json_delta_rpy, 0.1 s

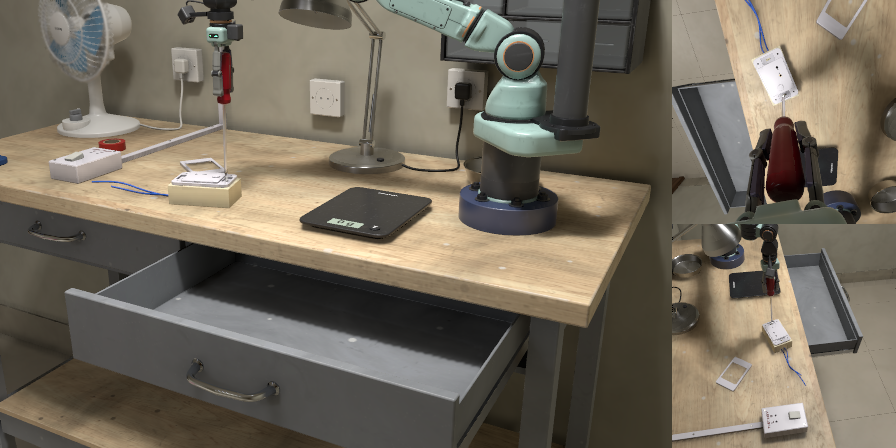R 456 -240 375, 1 -1 -100, -59 -80 0, 27. Camera 658 1141 617, -27 -90 -35, -96 29 0

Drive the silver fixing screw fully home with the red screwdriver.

{"arm": {"position": {"x": 0.2, "y": -0.1, "z": -2.2}, "grip": 0.00}}
